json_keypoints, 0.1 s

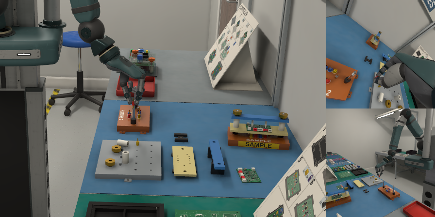R 237 425 121, 3 6 -100, 41 91 7, 0, tips 15 37 124, 16 56 126, 6 44 64. Base. Camera 1737 320 679, -93 12 -36, 11 99 4
{"arm": {"points": [233.1, 417.6, 240.7, 232.5, 415.7, 120.3, 240.7, 433.9, 121.7], "thumb": [14.9, 37.3, 124.3], "index": [16.0, 55.7, 125.8], "middle": [6.4, 44.0, 63.9]}, "base": [0.0, 0.0, 0.000]}

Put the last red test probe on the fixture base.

{"arm": {"points": [179.1, 417.1, 249.6, 177.6, 414.7, 129.2, 183.9, 434.2, 130.5], "thumb": [17.0, 49.8, 120.4], "index": [18.0, 43.9, 121.5], "middle": [6.4, 45.1, 62.2]}}
